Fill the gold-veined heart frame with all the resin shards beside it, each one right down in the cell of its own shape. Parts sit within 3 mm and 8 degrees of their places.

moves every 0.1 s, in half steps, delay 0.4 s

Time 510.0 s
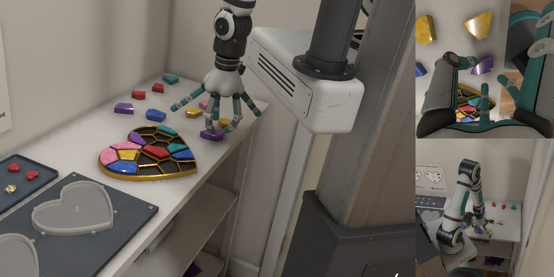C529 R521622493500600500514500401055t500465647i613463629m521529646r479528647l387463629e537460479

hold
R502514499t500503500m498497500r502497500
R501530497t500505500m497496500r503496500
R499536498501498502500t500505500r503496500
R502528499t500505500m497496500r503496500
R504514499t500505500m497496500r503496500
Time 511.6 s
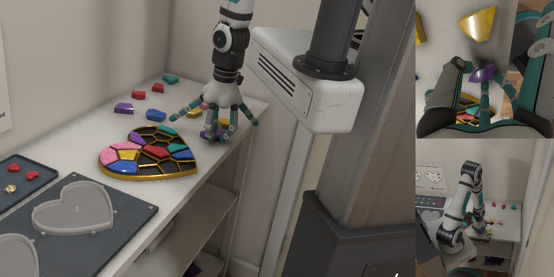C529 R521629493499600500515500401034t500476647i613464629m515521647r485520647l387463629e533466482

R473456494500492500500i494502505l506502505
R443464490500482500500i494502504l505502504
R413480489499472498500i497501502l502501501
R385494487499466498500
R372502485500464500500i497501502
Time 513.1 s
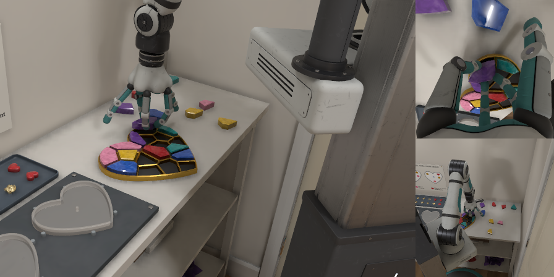C529 R477623487500600500557500418033t500476647i596469642m515520647r486520647l405469642e519470467

R503512497
R503518497
R502518499
hold
hold
R504500499
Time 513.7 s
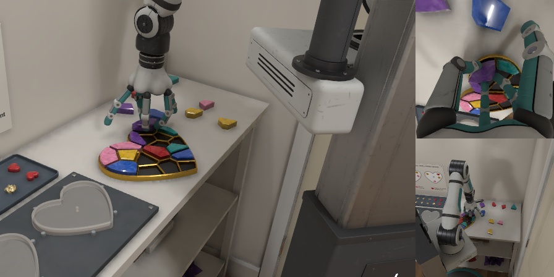C529 R477625487500600500557500418033t500476647i593470643m515520647r486520647l407470643e518472467

hold
Rt500505498m497497498r502496498
R502498499t500502499m499499499r501499499
R502496499500498500500t500499500m501500500r500501500
Rm501500500r500501500
Rt500499500m501501500
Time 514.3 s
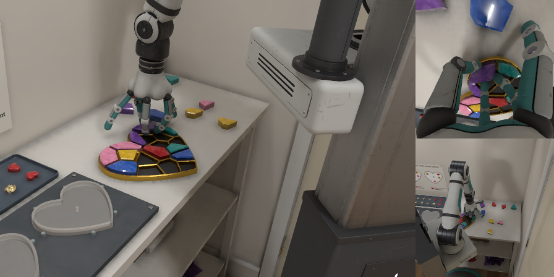C529 R477627487500600500557500418033t500476647i593470643m515520647r485520647l407470643e518473468

R504498499t500499500r499501500
Rt500497500m502503500r498502500
R502496499t500494500i507498496m504505500r496505500l494498496
R502494499t500492500i513496492m504506500r496506500l488496492
R504488501500502500500i515495490m503504500l485495490
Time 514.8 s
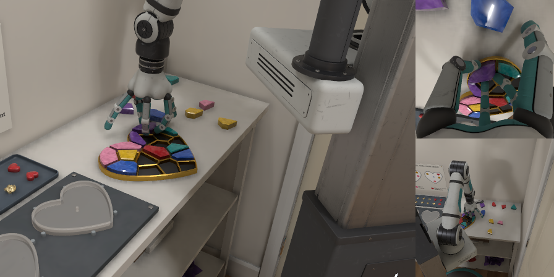C529 R477627487500600500558500419037t500474647i593470643m516521647r485521647l407470643e518473468

R509480508500504500500i512496491l487496491
R520468525500512500500i508497494l492497493
R536462548500522500500i505498496l496499496
R554470573500532500500l498499498
R568484592500538500500i501500499l496499496
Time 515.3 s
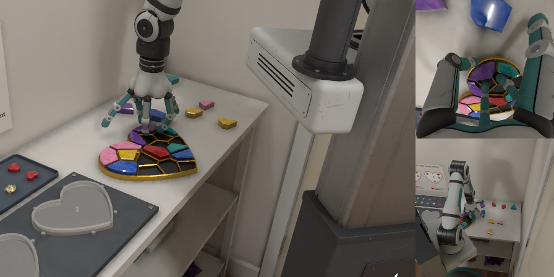C529 R478626487500600500557500418051t500466647i606466635m520527647r481527647l394466635e519471468

R575494602500540500500l496499496
R578498604500542500500l497499497
R579502606500542500500i502499498l496499496
R576504604502542499500i503499497l496499496
R571508593501540497500
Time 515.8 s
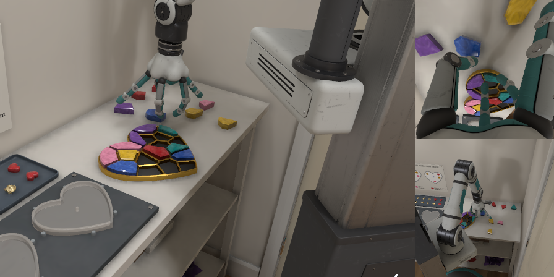C529 R490619505500600499534500406052t500465647i612464630m520527647r480528647l389464631e530466479

R560510580502536499500l497499497
R543508558502526499500
R527504534502516499500
R512502513
R505500503500502500500
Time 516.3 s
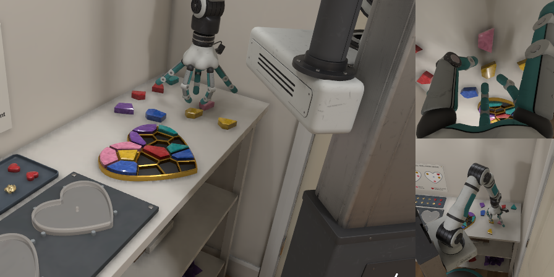C529 R509621533500600499497499400052t500465647i612464630m520527647r480528647l389464631e542470494

hold
hold
R504512499502500499500t500503500i501500499m499498500r501498500l499499499
R503528497t500506500m497496500r503495500
R503532497t500506500m497496500
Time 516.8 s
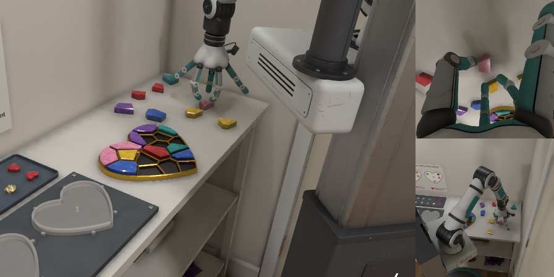C529 R514622539500600499486499401052t500465647i612464630m520527647r480528647l388464631e544472496

R502526499t500506500i502499498m497496500r503495500
R502514499t500506500m497496500r504495500
Rt500506500m497496500r504495500
Rt500506500m496495500r504495500
Rt500506499m496495499r504495499
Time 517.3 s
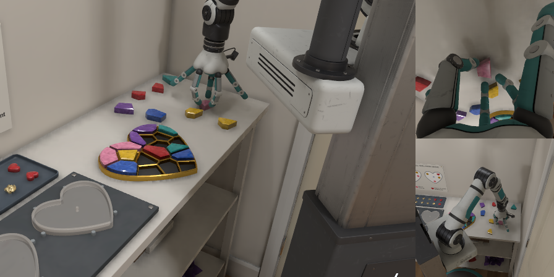C529 R514628539500600500486500401043t500471647i610464631m518524647r483524647l388463630e542476499

Rt500501499m496495500r501499499
Rt500505498m498498499r503496498
Rt500508496i498501502m497496497r504494496l503501502
R504488499t500508497i495502504m498497497r504494497l505502505
R501476496500502500500t500506498i494502505r503495498l505502505
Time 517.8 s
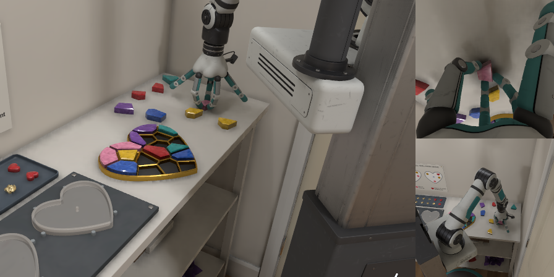C529 R514629539500600500486500401031t500477648i612464630m514519647r486519648l388463630e542477499

R496462487500512500500l506502505
R487456471500526500500l504501503
R473464446500550500500t500506497i502499499r504495497
R459478423500570500500i502499499m497497498r504494497l499500499
R454490412500580500500t500507496i501500499m496496498l498500499
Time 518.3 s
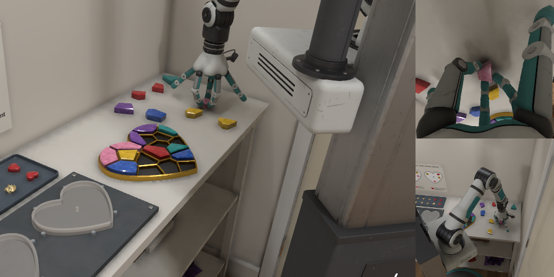C529 R514626539500600500484500401030t500478647i604466637m514519647r486519647l392465633e542473497

R453496408500580500500i499501501l498500499
R453498408501578502500t500507497
R453498408499578504500
R455498409500576506500
R457500415500572508500
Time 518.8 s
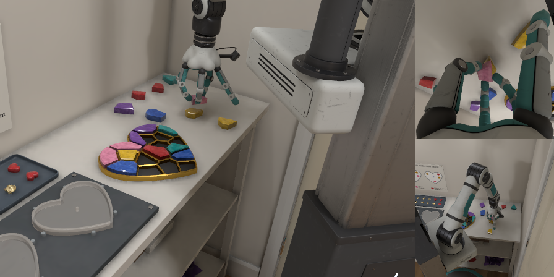C529 R504620521500600500434501425030t500478647i603467638m514519647r486519647l399467639e536466485

R461502420502568512500
R464502425502564512500
R470502436500556513500
R476504449499544511500
R481504458499538511500
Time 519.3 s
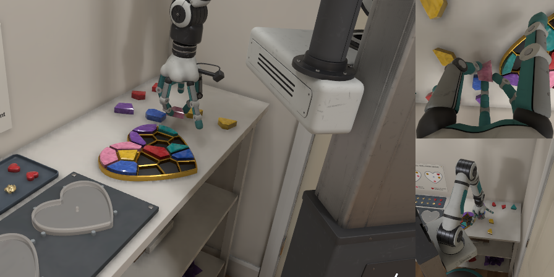C529 R492620497496600503401497484030t500478647i603467638m514519647r486519647l398467638e528464472

R481506460499538511500
R484504463499534509500
R487504471500526506500
R490502476500522506500
R495502483500516506500
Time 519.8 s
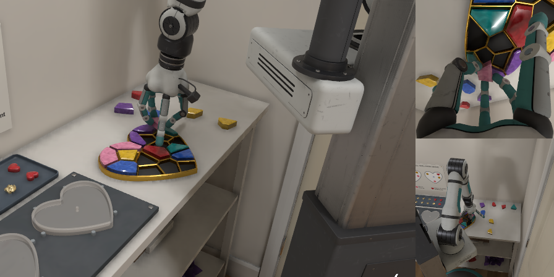C529 R484621483488599507405487528030t500478647i603467638m514519647r486519647l398467638e523464463

R500500492
hold
hold
hold
R501504497
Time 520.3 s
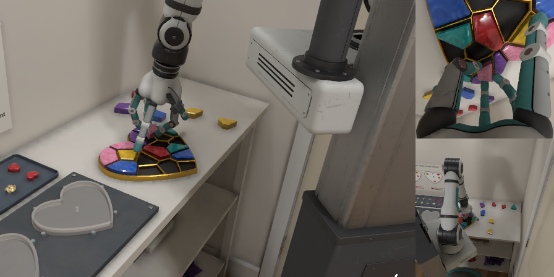C529 R480623477484598509414482547030t500478647i603467638m514519647r486519647l398467638e521464460

R501510497
R502514499
R502514499
R502508499
hold
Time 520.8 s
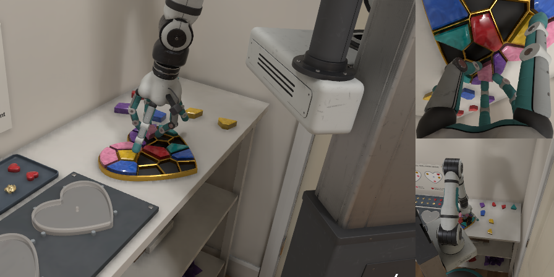C529 R480623476484598509414482547030t500478647i603467638m514519647r486519647l398467638e520465460

hold
hold
R502500499t500503499m498498499r502497499l501500500
Rt500501500m499500500r500499500l499500500
Rt500499500m500501500r500501500l499500500
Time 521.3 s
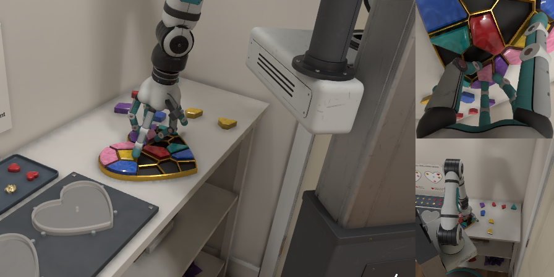C529 R480626477485598509414482547030t500478647i603467638m514519647r486519647l398467638e519467460

Rm501501500
Rt500499499m501501500r500501499
R501498497m502502500r499501499
Rt500495499m504505500r497504499
Rt500492500i505498496m507509500r496506500l494498495
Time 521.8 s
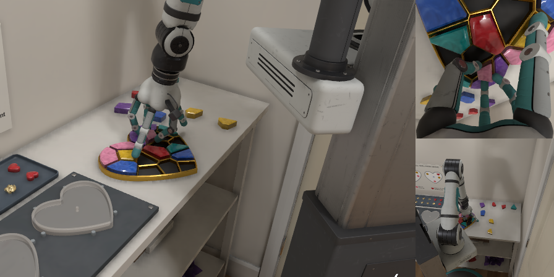C529 R480626477484598509414482547032t500477648i603467638m514520647r485520648l398467639e519467460

R504498499t500491500i508497494m508511500r496506500l495498496
R503496501t500495500i508497493m503505500l491496492
R502492506502502499500i504498496m500500501l492497493
R503488510501502497500i504499496m498497500
R500488508497502497500i504499496l493498494
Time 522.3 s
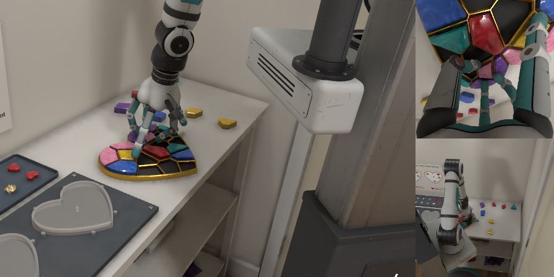C529 R480626476484598509414482547045t500470647i605466637m519525646r482524647l398467638e519467460

R500484521494502495500i503499498l494498494
R495476539493504492500l496499496
R494472556490506488500i504499496l497499497
R489478581490510488500i503499497l498499498
R487486607492514488500
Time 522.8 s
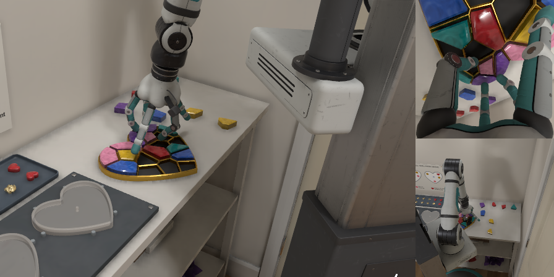C529 R480624479486599509414483549050t500467647i609465633m520527647r481527647l390464632e520466461

R485492622495514489500l497499497
R484496626495514491500
R486500626499514496500
R486502624502514499500
R489504612502514499500
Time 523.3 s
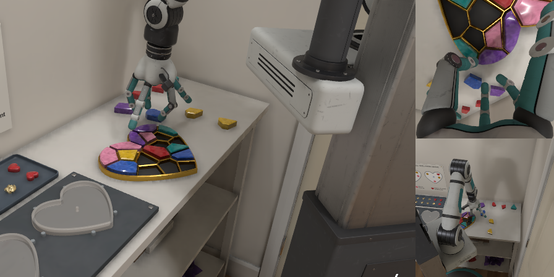C529 R477619500497600502418496557050t500467647i612464629m519527646r481527647l389464631e524469474

R490508597500512500500
R493508571503508501500
R497504545503506501500
R500500519
hold
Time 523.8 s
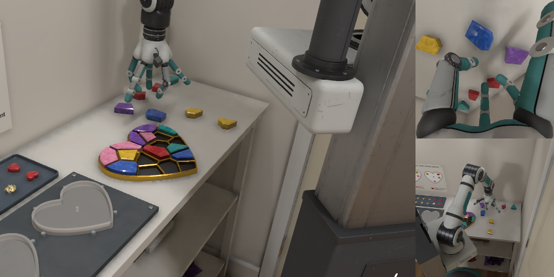C529 R473620532500600500426500567050t500467647i613464629m519527646r481527647l389464631e525483488

hold
R501512497
R501524497
R501526497
R504518499
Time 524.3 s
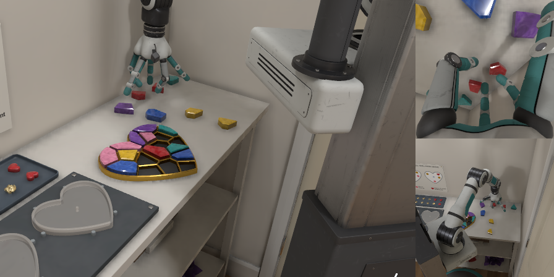C529 R472622540500600501428499569050t500467647i613464629m519527646r481527647l389464631e525486491

R508508493
R516504485m500501501
R527502473
R536502462
R539504457m502500501
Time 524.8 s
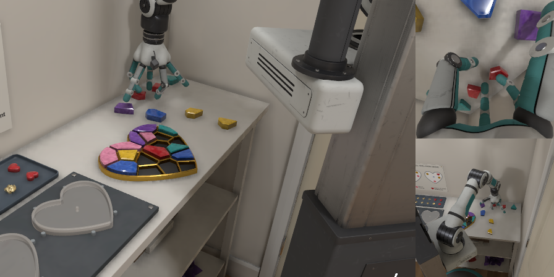C529 R472626540499600501428499569050t500467647i613464629m519526646r481527647l389464631e524489492

R539504457
R531504465
R522502476
R512496486
R506488492m503500502
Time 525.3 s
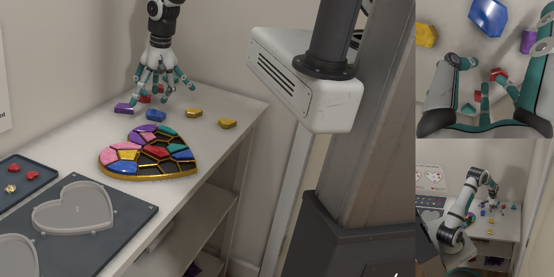C529 R479626533499600501428498569050t500467647i613464629m518527646r481527647l389464631e526482489

R495484497
R485484500499502498500m500499500
R469484501500504500500m498499499
R459484502500506500500
R463488503m499500499
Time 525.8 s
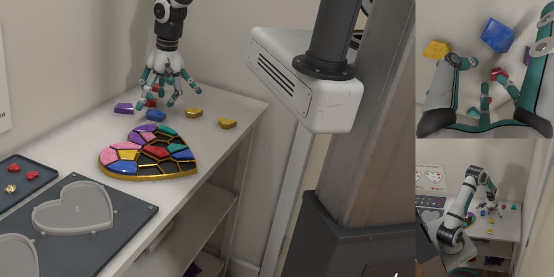C529 R482625529499600501428499569051t500467647i613464629m521527647r481527647l389464631e527479488

R477494501500502500500
R489496499
hold
hold
hold
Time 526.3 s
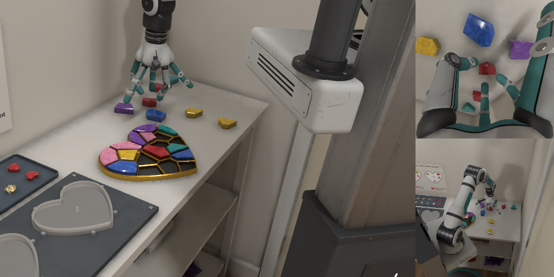C529 R473622530500600501430500572050t500467647i613464629m520526647r481527647l389464631e524482486

R501504502498502501500
R499512504
R499524504
R501528502
R502524499
R502514499
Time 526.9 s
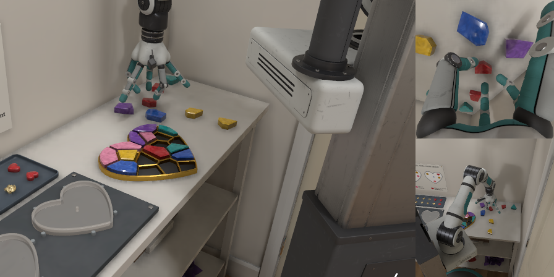C529 R472623530500600500431500573050t500467647i613464629m520527646r481527647l389464631e523484487

R501506497
hold
hold
hold
Rt500504500m498498500r502496500
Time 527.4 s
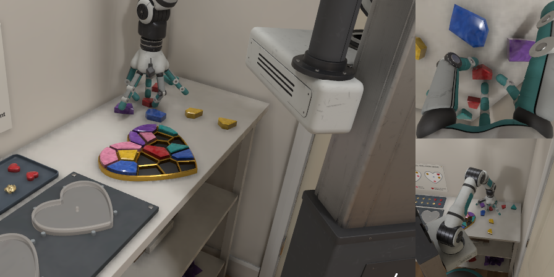C529 R472629531500600500431500573050t500467647i613464629m520527646r481527647l389464631e522488488

Rt500505500m497496500r503495500
Rt500505500r503495500
Rt500505500m497496500r504495500
Rt500505500m497496500r504495500
Rt500505500m497496500r504495500
Rt500505500m497496500r504495499
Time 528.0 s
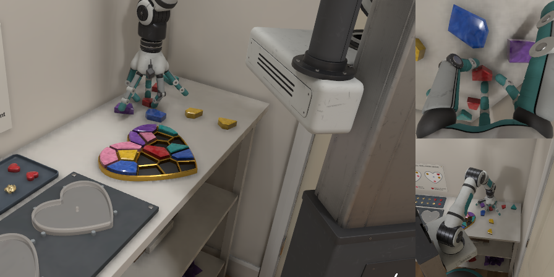C529 R472629530500600500431500573042t500472647i613464629m517524646r483523647l389464631e522488488

Rt500505500m497496500r504495499
Rt500500499m497496500r501499499
Rt500503498i499500500m498498499r502497498l499500499
R502496499t500507496i495502505m497496497r504494497l502501501
R502488499t500506498i494502505m499498498r503496498l504501503
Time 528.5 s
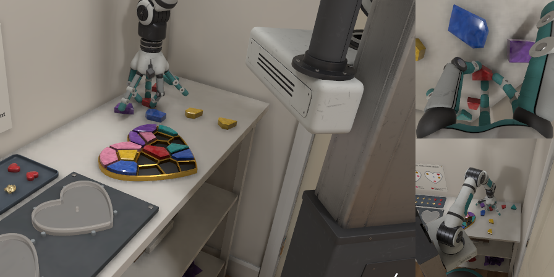C529 R472629530500600500431500573030t500477648i613464629m514519647r487518648l389464631e522488488

R503478497i494502505l503501503
R507464487500504500500i494502504l501500501
R510454472500508500500t500504498i494502505m498498498
R516462445500516500500
R523478420502526499500
R530490399504532501500
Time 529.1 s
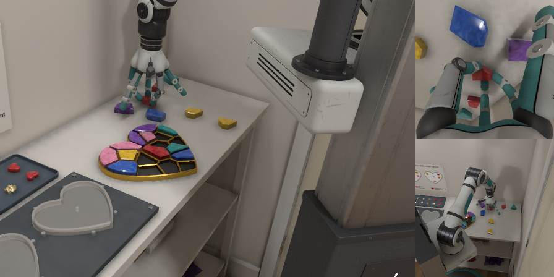C529 R472626530500600500431500573029t500478647i606466635m514519647r487518647l395466636e523484487

R533496389504532501500t500505498i500500499m497498499r503495498l501500501
R532500394507530502500t500506498i500500499m497497499l502501501
R529502403511528501500i499500501l503501502
R525504413513524500500i494502504r503494497l502501502
R523506426511522503500i494502504l505502504
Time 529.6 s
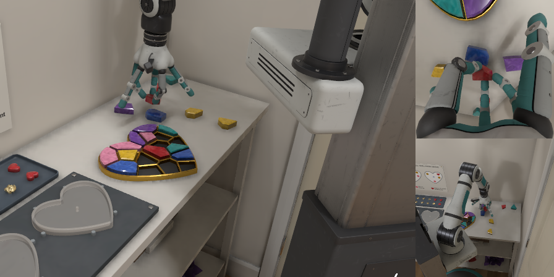C529 R477620511500600502448498585029t500478647i601467639m514519646r487518647l394466635e524471476

R520506437511520503500i499500501
R517506447509518503500t500506497i499500500l502501501
R514506456507514502500l499499499
R510504470505510503500i501500499l498499499
R506502486i499501501l502500501
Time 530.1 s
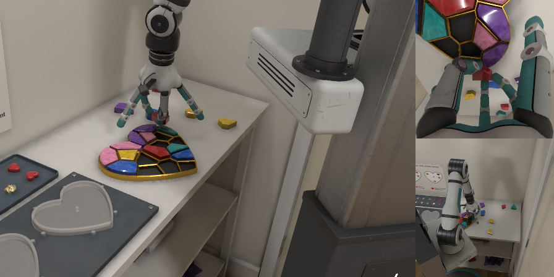C529 R484621488499599513469488594029t500478647i596469642m514519646r487518647l399467639e521465462

Ri497501501l501500501
Ri497501501l499500499
hold
R502500499502502499500i499500500r504495497
R502504499
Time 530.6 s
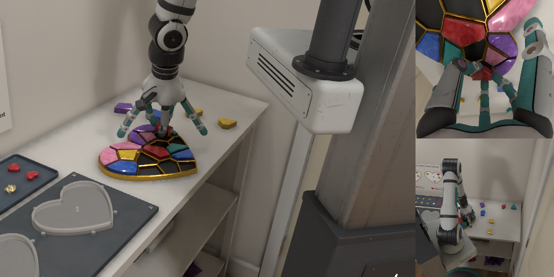C529 R486623480499598518478483596029t500478647i597469641m514519646r487518647l401468641e519465458

R500510500502502499500
R500512500
R502510499
hold
R504500499
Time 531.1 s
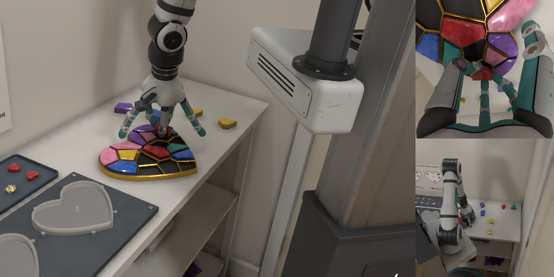C529 R486624480500598518479482596029t500478647i593470643m514519646r487518647l402468641e518466458

hold
hold
R501500497500502500500t500503498m498498499r502497498l498499498
Rt500501500m499500500r500499500l499500500
R501498497500502500500t500499500m500501500r500501500
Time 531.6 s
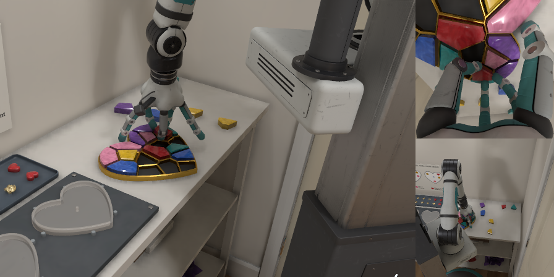C529 R486626480500598519479482596029t500478647i593470643m514519646r487518647l402468641e518468458

Rm501501500r500501500
Rt500499500r500501500
Rt500499500m501501500r499501500l501500501
Rt500496500i501500499m502503500r497503500l500500501
Rt500493500i509497495m504506500r495506500l493498495
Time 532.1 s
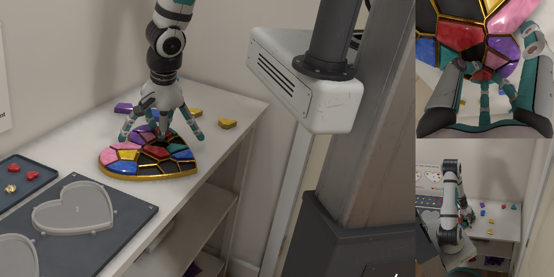C529 R486626480500598519481482596031t500477647i593470643m514519647r486519647l402468641e517468458

R502496499t500490500i511496493m506509500r494508500l489496492
R503494501t500491499i515495490m506508500r494508499l488496490
R504490505498500501500i512496491m504505500l492497493
R503484516494498500500t500497500i509497493l493498494
R504478534490496501500r499501500l493498494
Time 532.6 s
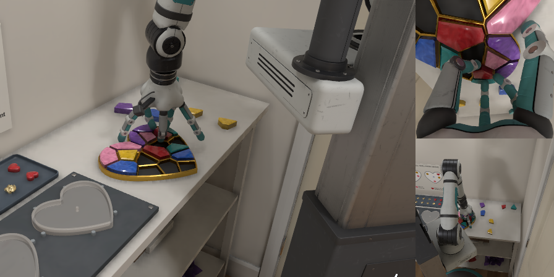C529 R486626480500598519481482596041t500471647i597468640m517523647r483523647l399468639e517468458

R506474553487496500500l496499496
R508476567487496500500i501500499
R507484584485494500500i501500499l499499499
R510492600485492500500l498499498
R510496614487490500500l496499496
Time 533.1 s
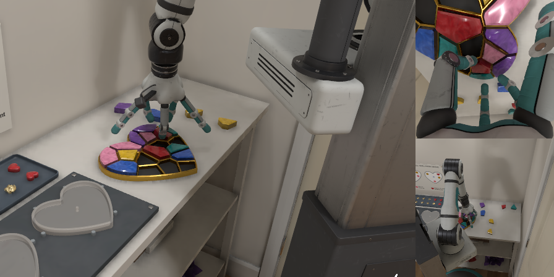C529 R486622485500599514479487597057t500464647i612464630m522529647r479529646l388464630e522465463

R511498624491490499500l498500498
R513498630496490499500
R513498632500490500500
R513496632502490499500
R511498631502490499500
